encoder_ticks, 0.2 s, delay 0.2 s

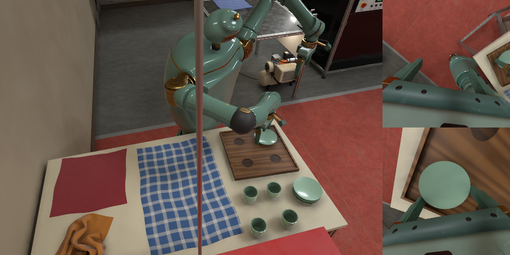R joints 107 7 -108 108 -116 86 -108, 393 25 829, 0 0 -100, 6 -100 0, 110. L joints 13 135 0 122 153 -80 46, 390 373 1031, 1 0 -100, 0 -100 0, 110. Torso joints 231. Base. Camera 734 -900 1774, -47 55 -69, 77 64 -2
3269,2126,824,3273,730,3024,819,110,2193,3584,2047,3434,3788,1137,2576,110,231,0,0,2048

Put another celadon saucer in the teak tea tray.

3286,2131,836,3285,742,3036,818,110,2193,3584,2047,3434,3788,1137,2576,110,231,0,0,2048
